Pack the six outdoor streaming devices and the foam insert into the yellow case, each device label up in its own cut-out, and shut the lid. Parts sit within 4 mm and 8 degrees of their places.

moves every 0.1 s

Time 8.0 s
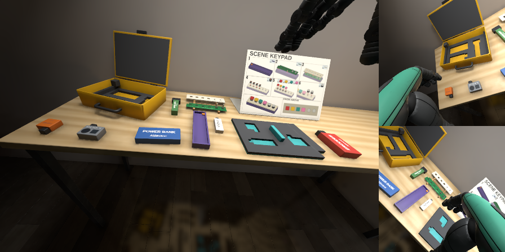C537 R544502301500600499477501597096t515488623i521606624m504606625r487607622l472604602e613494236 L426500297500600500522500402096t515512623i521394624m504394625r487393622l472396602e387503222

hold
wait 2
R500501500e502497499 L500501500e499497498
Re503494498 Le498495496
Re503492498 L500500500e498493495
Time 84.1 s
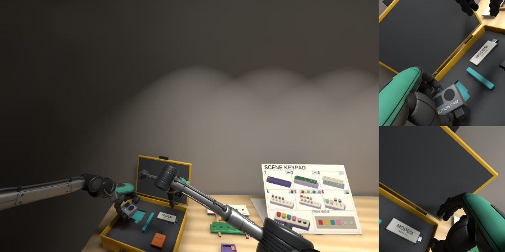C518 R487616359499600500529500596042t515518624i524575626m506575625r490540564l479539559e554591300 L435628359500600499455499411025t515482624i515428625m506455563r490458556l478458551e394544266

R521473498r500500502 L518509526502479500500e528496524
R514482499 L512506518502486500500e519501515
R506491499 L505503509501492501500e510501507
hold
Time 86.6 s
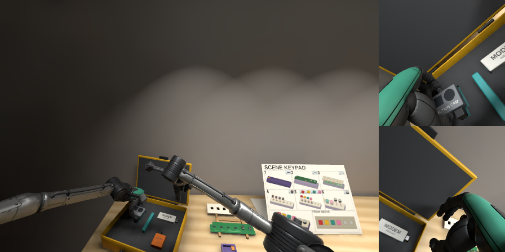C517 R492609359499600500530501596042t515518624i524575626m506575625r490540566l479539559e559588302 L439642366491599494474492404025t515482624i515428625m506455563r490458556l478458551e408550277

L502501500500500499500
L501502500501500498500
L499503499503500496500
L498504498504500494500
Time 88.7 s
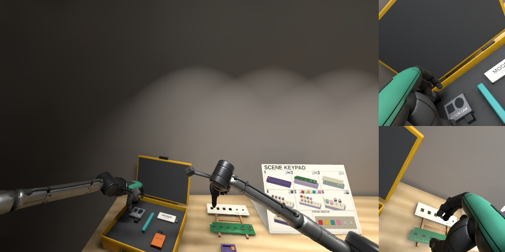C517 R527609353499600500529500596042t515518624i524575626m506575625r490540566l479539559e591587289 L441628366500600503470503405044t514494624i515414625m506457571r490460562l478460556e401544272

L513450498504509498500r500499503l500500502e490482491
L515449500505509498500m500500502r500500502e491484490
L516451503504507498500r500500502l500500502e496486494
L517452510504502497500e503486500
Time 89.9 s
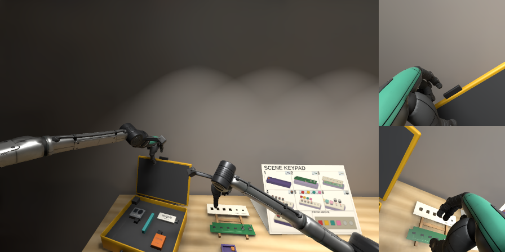C517 R528609353499600500530500596042t515518624i524575626m506575625r490540566l479539559e592587288 L464581388507596527477528407044t515494624i515413625m506457574r490460566l479461560e416528278

L510510508507503499500e505506504
L504508503504502499500
hold
hold
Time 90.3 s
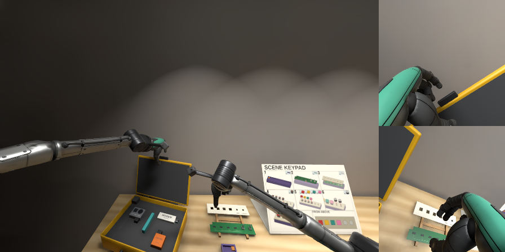C517 R528609353499600500530500596042t515518624i524575626m506575625r490540566l479539559e592587288 L467584390509594533475534410044t515494624i515413625m506457574r490460566l479461560e417530279

hold
L501503504
L502508509
L503515511
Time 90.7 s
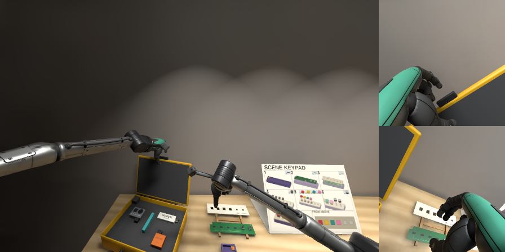C517 R528609353499600500530500596042t515518624i524575626m506575625r490540566l479539559e592587289 L467586392509594533475534409044t515494624i515413625m506457574r490460566l479461560e419532280

L502521510
L500525503
L498525495501500500500e494512500
L496517488e486507496
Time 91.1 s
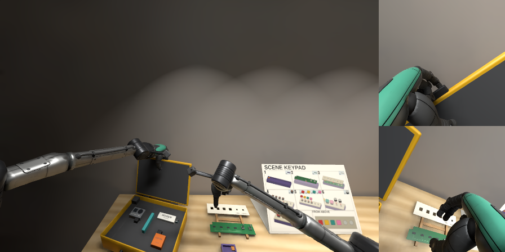C518 R528609353499600500530500596042t515518624i524575626m506575625r490540566l479539559e592586288 L467594393510594534474535410044t515494624i515413625m506456573r490460566l479461560e420537281

L494513483500500500500e482501493
L493509480500500500500
L492503476501500500500
L489500468501500500500
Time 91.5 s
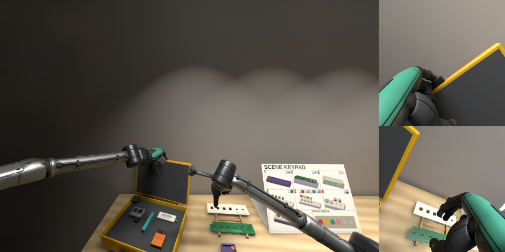C518 R528609353499600500530500596042t515518624i524575626m506575625r490540566l479539559e592586288 L465595385510593536474537411047t515494624i514407624m506457574r490460566l479461560e410536277

L487499460502500499500i501507501
L486501456502499499500i501508501
L486502456502499499500i501509501
L487503460502500499500i500509501
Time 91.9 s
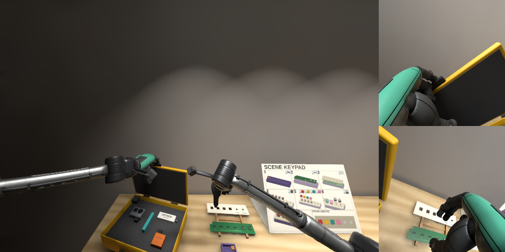C517 R528609353499600500530500596042t515518624i524575626m506575625r490540566l479539559e592586289 L460594368510591540475541412045t515494624i516411625m506457574r490460566l479461560e394539266

L489503466503500499500i500507501
L492503473503500499500e481507478
L494505477502500499500i500498500
L495509479502501499500i500496499
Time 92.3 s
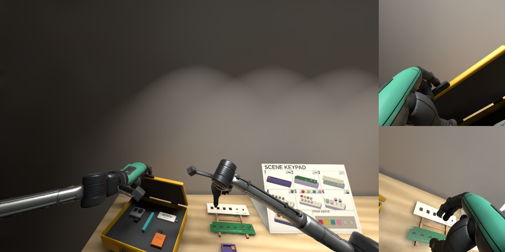C518 R528609353499600500530500596042t515518624i524575626m506575625r490540566l479539559e592586288 L456596355512589544476545414042t515494624i516417626m506457574r490460566l479461560e385543256

L494514479503500499500
L493521478503500499500
L493529477503500499500
L493535477503500499500
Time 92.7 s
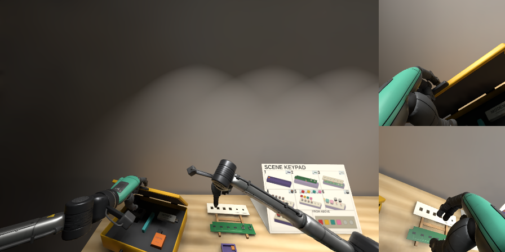C518 R528609353499600500530500596042t515518624i524575626m506575625r490540566l479539559e592586289 L454603346513587548476550417044t515494624i515413625m506457573r490460566l479461560e380551248

L493544478503500499500
L494551483502500499500e498529486
L496554490500501499500m499498505
L498542493501501499500m500499501
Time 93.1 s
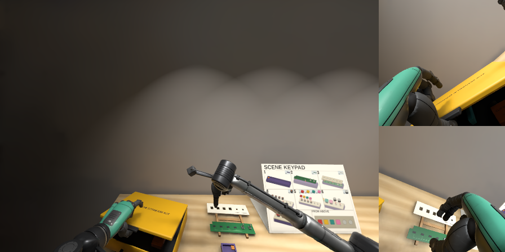C517 R528609353499600500530500596042t515518624i524575626m506575625r490540566l479539559e592586288 L451621337514584552477554419045t515495624i515413625m506457574r490460566l479461560e379564241

L498533490502500499500t500498500
L498524491
L498519494502500500500t500497500
L499516497
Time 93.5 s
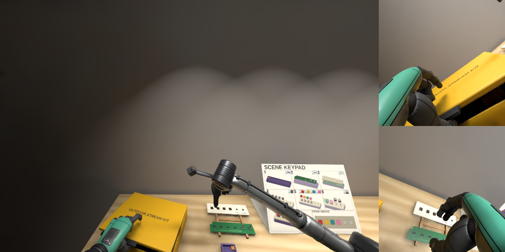C517 R528609353499600500530500596042t515518624i524575626m506575625r490540566l479539559e592586289 L450633334515583554477556421045t515495624i515413625m506456574r490460566l479461560e380571238

L499515498501500500500t499498500
L500512498t499498500
L500510497501500499500
L498508493t499497500e500502497
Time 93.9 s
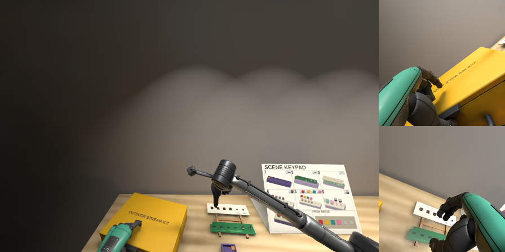C518 R528609353499600500530500596042t515518624i524575626m506575625r490540566l479539559e592586288 L450639333515582555478557421044t515493624i515413625m506456574r490460566l479461560e381575237

L497507489t500499500e498499494
L496505488t500501500
L497503490
L498501495
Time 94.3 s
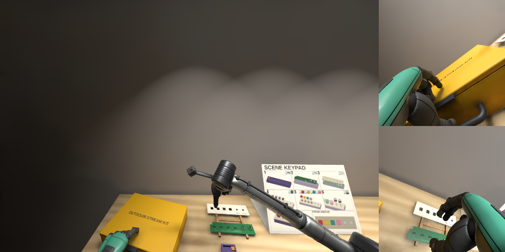C517 R528609353499600500530500596042t515518624i524575626m506575625r490540566l479539559e592587288 L449641329516582555478557421043t515493624i515413625m506456574r490460566l479461560e380575234

hold
hold
hold
hold
L496494497t500505500i499495500
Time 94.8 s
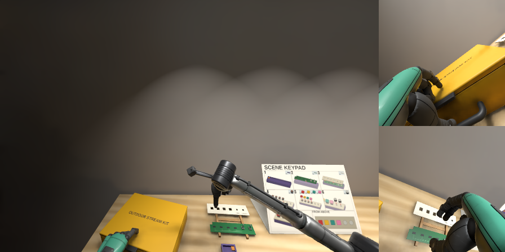C517 R528609353499600500530500596042t515518624i524575626m506575625r490540566l479539559e592587288 L449641328516582555478557421044t515494624i515413625m506456574r490460566l479461560e379575234

L491486494t500510500i499490500
L483475490t501514500i500486500
L477467487i500491500
L474463485t500505500
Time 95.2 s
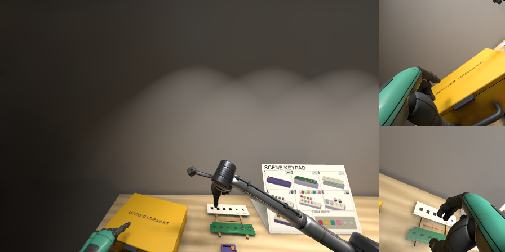C517 R528609353499600500530500596042t515518624i524575626m506575625r490540566l479539559e592587288 L441630324516582555478557421066t515508624i515398625m506456574r490460566l479461560e375568226

L476464486
L481471489
L488481493
L494491497
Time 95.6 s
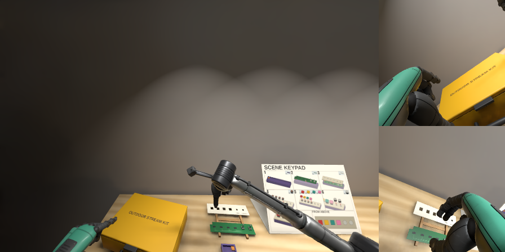C517 R528609353499600500530500596042t515518624i524575626m506575625r490540566l479539559e592587289 L434619320516582555478558421066t515508624i515399625m506456574r490460566l479461560e372560214

hold
hold
hold
hold
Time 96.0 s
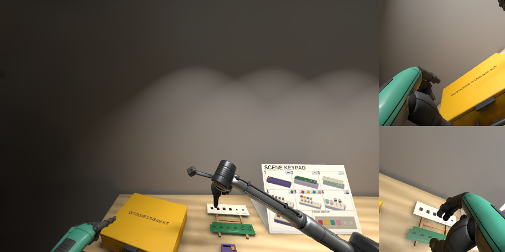C517 R528609353499600500530500596042t515518624i524575626m506575625r490540566l479539559e592587288 L433619320516582555478558421066t515508624i515399625m506456574r490460566l479461560e372559214

hold
hold
hold
hold
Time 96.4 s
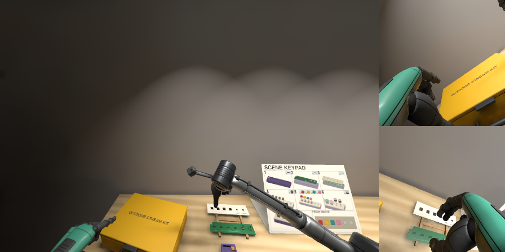C517 R528609353499600500530500596042t515518624i524575626m506575625r490540566l479539559e592586288 L433619320516582555478558421066t515508624i515399625m506456574r490460566l479461560e372559214

done
